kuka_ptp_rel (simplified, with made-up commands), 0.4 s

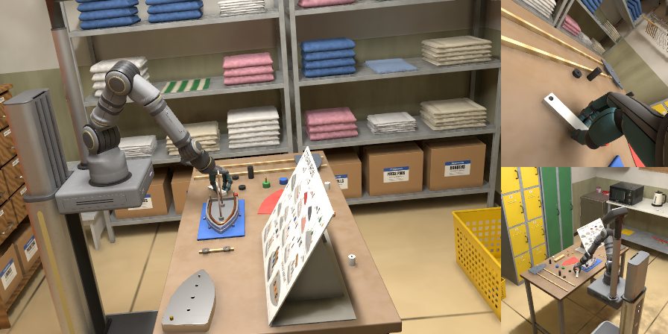R joints 42 32 29 127 83 15 -135, 443 -1 15, 0 0 -100, 81 58 0, 13, tips 13 27 104, 19 51 105, 3 52 105. Torso joints 577. Base. Camera 584 -1634 728, -2 93 -36, 100 -2 -9

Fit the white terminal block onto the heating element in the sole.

PTP_REL {A1 0.88, A2 -8.20, A3 2.31, A4 3.94, A5 13.08, A6 -4.75, A7 2.31}
GRIP(0.6)
